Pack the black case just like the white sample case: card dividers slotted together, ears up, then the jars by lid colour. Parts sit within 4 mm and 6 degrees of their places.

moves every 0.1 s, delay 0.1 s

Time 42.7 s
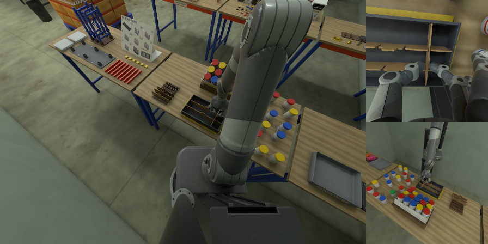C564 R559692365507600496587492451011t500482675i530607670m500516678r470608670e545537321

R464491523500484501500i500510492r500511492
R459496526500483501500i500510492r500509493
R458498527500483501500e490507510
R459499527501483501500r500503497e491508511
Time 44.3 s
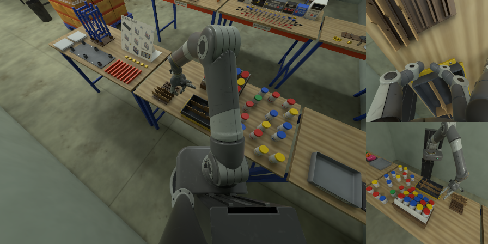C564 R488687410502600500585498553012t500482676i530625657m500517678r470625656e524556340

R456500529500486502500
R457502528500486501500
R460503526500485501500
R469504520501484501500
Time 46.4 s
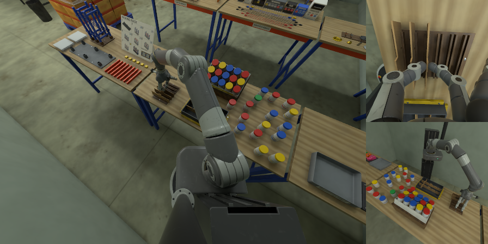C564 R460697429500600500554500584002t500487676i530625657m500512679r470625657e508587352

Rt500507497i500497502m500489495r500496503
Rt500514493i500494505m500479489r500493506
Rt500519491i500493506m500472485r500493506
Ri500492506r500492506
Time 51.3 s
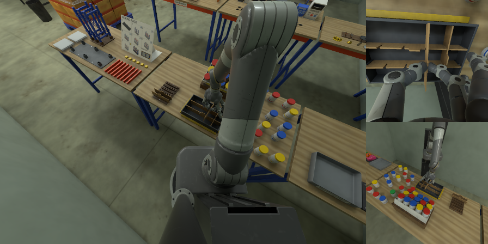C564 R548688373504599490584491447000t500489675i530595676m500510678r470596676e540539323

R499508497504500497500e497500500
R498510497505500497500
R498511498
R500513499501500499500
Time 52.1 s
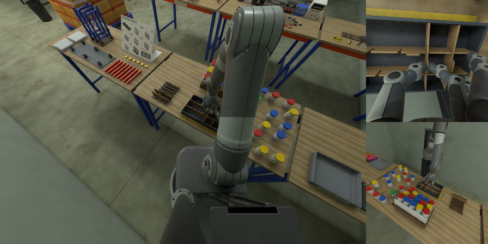C564 R548697372508600495584491447000t500489675i530595676m500510678r470596676e538542327

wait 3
R500501500t500509496m500485493
Rt500499500m500499500
Rt500498500m500501500
R500500500t500497500m500502500
R500494500t500497500m500503500
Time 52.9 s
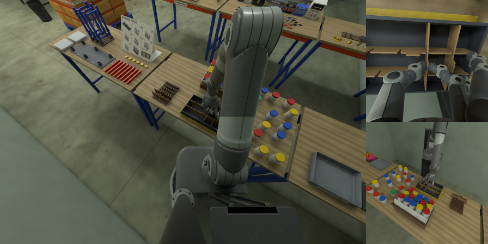C564 R548698372508600495584491446000t500488676i530595676m500511678r470596676e538542328

R499488500500499500500t500495500i500508496m500505500r500508496
R494483502500496500500t500495500i500516491r500517490
R488483506500492501500i500517490r500517490
R479486512500488501500i500516490m500501500r500516489
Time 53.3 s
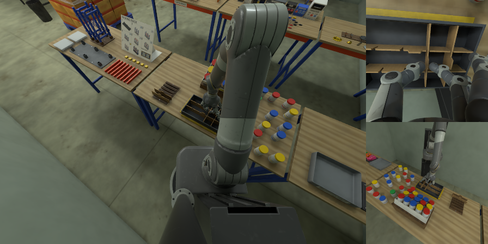C564 R547693373508600496585491449009t500483676i530602672m500516678r470603673e538539325

R471491516500484501500i500512492r500513490
R463495520500483501500i500510492r500510492
R460497521500484501500i500507494
R461499521500483501500r500503497
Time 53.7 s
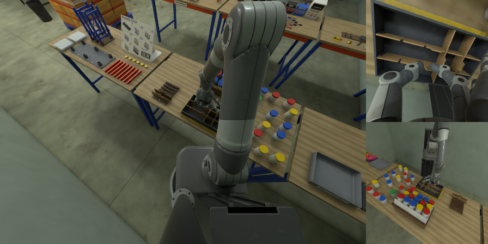C564 R534688379507600498595492469012t500481676i530620661m500517678r470621660e534539324

R463500520500483501500i500503498
R464500519500483502500r500501499e495509510
R464499519501482502500e496509510
R465499519501482502500
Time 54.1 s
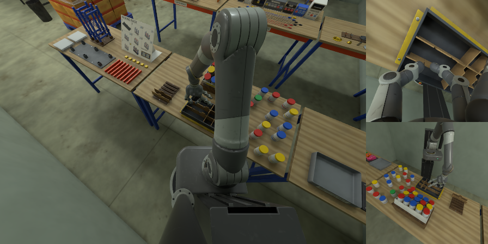C564 R517688389506600499600494496012t500481676i530625657m500517678r470624657e530543328

R464499520500483501500
R464500519500483501500
R464500519500482502500
R465499519500482502500
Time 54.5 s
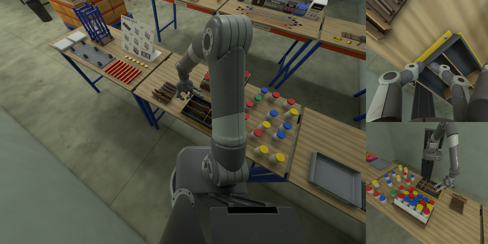C564 R501688397505600501597495523012t500481676i530625657m500517678r470624657e526548333

R464499520500483501500
R464500520500484501500
R462500520500484501500
R459500522500485501500
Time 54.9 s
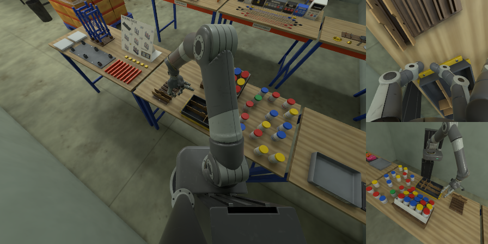C564 R484688406503600501587497549012t500481676i530625657m500517678r470624657e520556339

R456501524500485501500e485529516
R458502523500484502500e485531516
R464503520500483502500e483530513
R473503515500484501500e486526510
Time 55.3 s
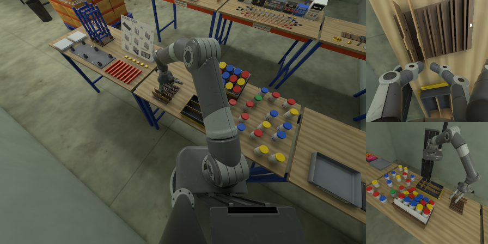C564 R466688416501600500573499569012t500481676i530625657m500517678r470624657e513569346

R481504510500485501500
R489503506500489501500
R496502503500493501500
R498502501
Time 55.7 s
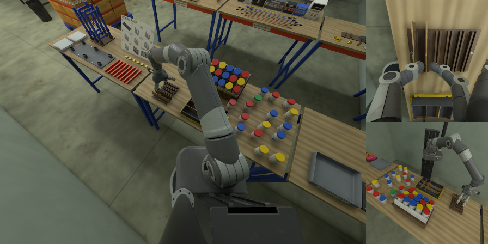C564 R456690421500600499556500583012t500481676i530625657m500517678r470624657e508578349

hold
R499501500
hold
hold
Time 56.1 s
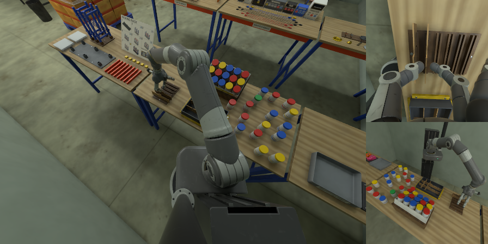C564 R455690422500600499553501585012t500481676i530625657m500517678r470624657e508579349

R501500500
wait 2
R500504500
R500508500
R500511500
R500512500501500500500t500504500m500496500
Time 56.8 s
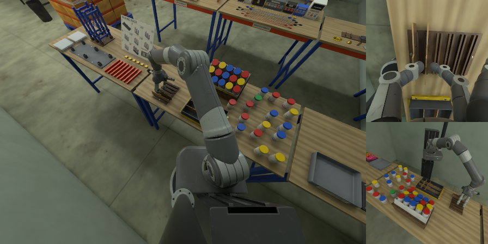C564 R456692422500600499553501585012t500481676i530625657m500517678r470624657e508580350

R500510500m500495500
R500508499t500504500m500495500
R501505500t500505500m500495500
Rm500495500
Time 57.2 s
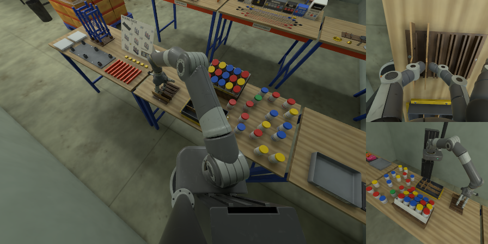C564 R455697421500600500553500585005t500485676i530625657m500513678r470624657e507582350

Rt500504500m500495500
Rt500505497i500499501m500490495r500498502
Rt500512494i500495504m500480489r500493506
Rt500518491i500491507m500472484r500493506
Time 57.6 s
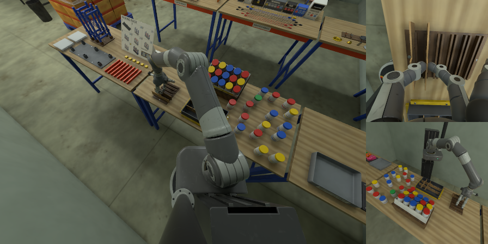C564 R456697422500600500553500585000t500487676i530625657m500510679r470624657e507582351

R500499500i500492506m500474485r500492506
R500493500i500492506m500473486r500492506
R502486499i500492505m500473485r500492506
R508478497500499500500i500492505r500492505
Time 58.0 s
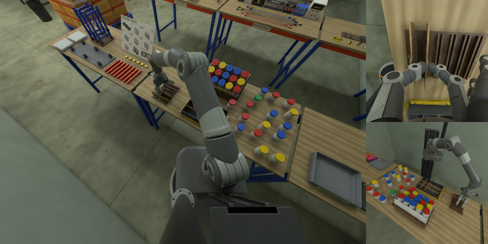C564 R456696422500600500553500585000t500488675i530615665m500509677r470615665e508581350

R514473496500498500500i500492505r500492505
R519476495500492500500i500492505r500492505
R521484494500485500500i500492505r500492505
R526489493501482500500i500491504r500493504
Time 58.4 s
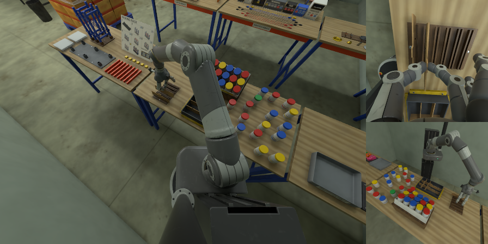C564 R461686420500600501548499588000t500488675i530605671m500509677r470605671e512572348

R530492492501482500500
R534494490501482500500i500495502
R536497489500483500500e531483494
R536499489500483500500
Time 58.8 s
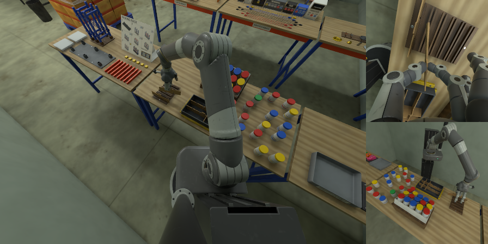C564 R474682416499600503522497598000t500488675i530596675m500509677r470599675e523562344

R536500489501482501500
R534500487501482501500
R533499486500482501500r500498500
R533499485500483500500
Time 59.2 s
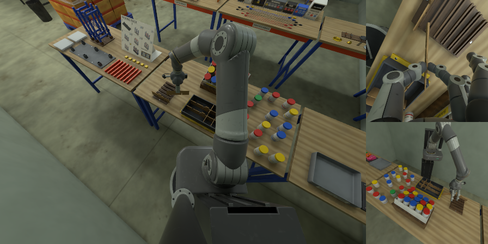C564 R490682411497600504494496600000t500488675i530595676m500509677r470599675e537556341

R532500484500483501500r500498501
R532500482500482501500
R531500481500482501500
R530500480500483501500
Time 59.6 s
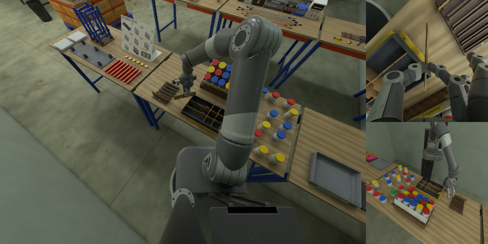C564 R505682404495600504466494594000t500488675i530595676m500509677r470596676e549550336

R530500478500483501500e528493485
R531500476500484501500e528492483
R533500473500485501500e526492481
R533500472500484501500
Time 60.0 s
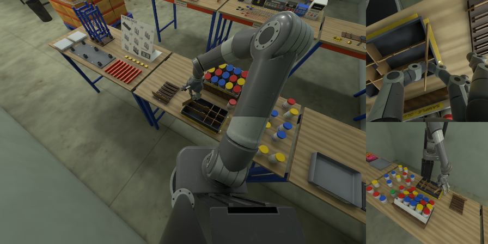C564 R518682394492600503443493582000t500488675i530595676m500509677r470596676e561546328

R532502472499483501500
R526503478499484501500
R518503485499485501500
R510503492499489501500
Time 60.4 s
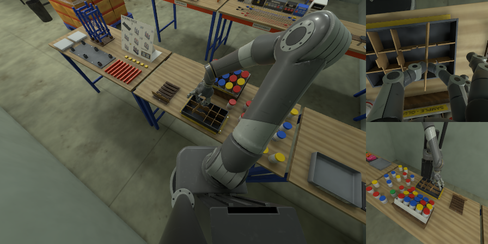C564 R532682382490599501424491564000t500488675i530595676m500509677r470596676e571543320

R505503496499493500500
hold
R501501500500499500500
hold
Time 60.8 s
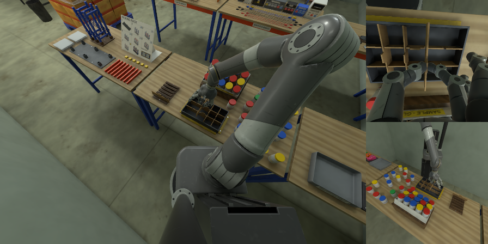C564 R535683380489599499416491554000t500488675i530595676m500509677r470596676e575544319

hold
hold
R499502500
R499505500
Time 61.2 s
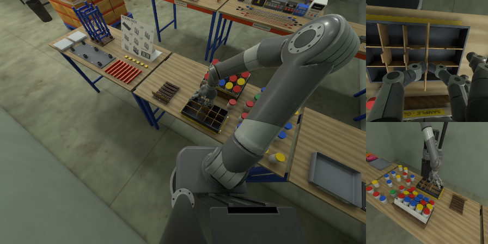C564 R535683380489599499416491554000t500488675i530595676m500509677r470596676e575544319

R500507501
R501508502
R502508503
R502508503
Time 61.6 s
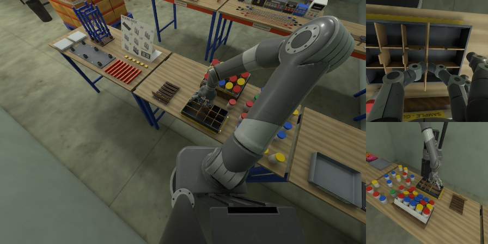C564 R535686380489599499416491554000t500488675i530595676m500509677r470596676e575546321

R501507501501499499500
R499507499502499498500
R498508498503500498500
R498510497504500497500
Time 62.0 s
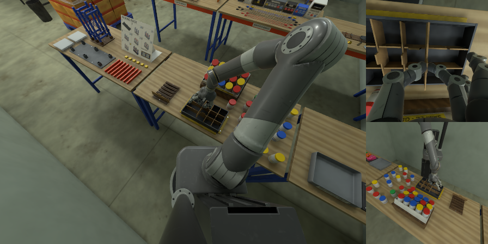C564 R535690381490600500416492553000t500488675i530595676m500509677r470596676e574547323

R499512497503500498500
R499512499
R500511500
R501509500
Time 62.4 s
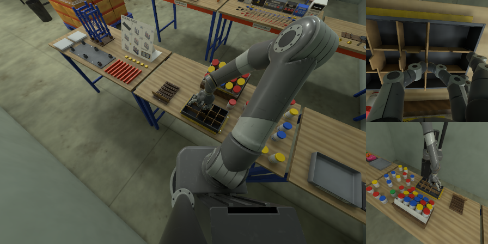C564 R535695380493600504415491553000t500488675i530595676m500509677r470596676e571548326

R500506500
R499503500
hold
hold
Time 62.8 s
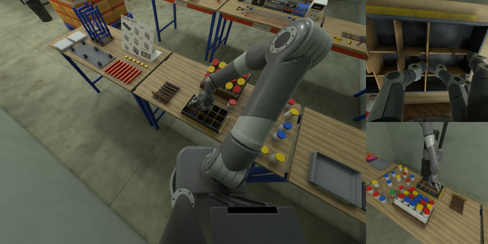C564 R535698380492600504415491553000t500488675i530595676m500509677r470596676e571549327

R500501499t500513494m500479490r500499500
R500502499t500504498m500493497r500499500
R500501500t500499500m500501500r500501500
R500500500t500498500m500502500r500501500
R500495500t500497500m500503500
R500488500500501500500t500496500m500503500
